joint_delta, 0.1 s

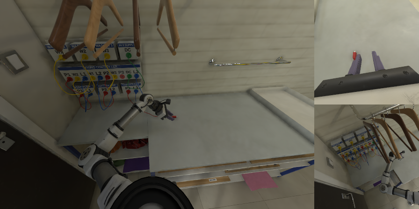R joints -53 64 78 108 -98 -74 42, 710 -157 77, -3 -71 -71, -100 3 0, 32. Torso joints 570. Base. Camera 253 -9 609, 74 -8 -67, -11 -99 0

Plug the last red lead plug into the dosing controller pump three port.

R577517480382469493583500 T499 B500500500
